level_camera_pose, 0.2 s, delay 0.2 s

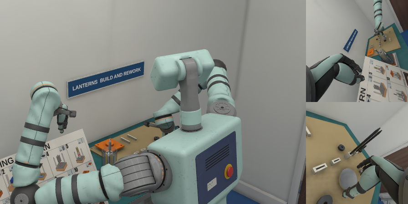R 114 922 1716, 0 100 0, 47 0 88, 49, tips 13 -3 104, 13 81 106, 5 36 62. L -264 633 1261, 1 99 17, -5 17 -98, 9, tips 13 -29 105, 18 -50 105, 4 -50 106. Base. Camera 957, 2 39 92, 100 -5 0
R528731679500600500547500588049t500500500i500500500m500500500 L434658565501599517495517402009t500500500i500500500m500500500 B500500500

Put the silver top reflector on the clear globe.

R528732679500600500547500588049 L434658565501599517495517402008i500500499
